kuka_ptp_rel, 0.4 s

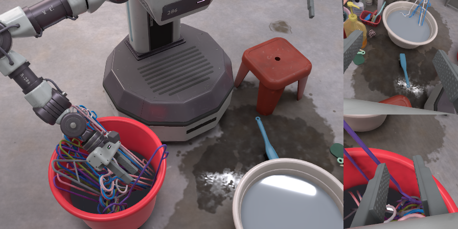R joints 29 88 -79 114 12 -1 -143, 455 -368 346, 73 41 -54, 66 -62 42, 34. L joints -28 131 -83 131 82 21 -102, 331 423 539, 77 -43 -46, -48 -88 2, 104. Torso joints 205. Camera 928 -510 1298, -52 29 -80, 49 87 0

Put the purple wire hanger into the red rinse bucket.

R: PTP_REL {A1 3.15, A2 11.78, A3 -5.25, A4 6.81, A5 2.56, A6 4.68, A7 1.45}
L: PTP_REL {A1 -0.16, A2 -0.28, A3 0.24, A4 -0.09, A5 -0.13, A6 -0.17, A7 -0.19}
SET_torso({t1 1.8})
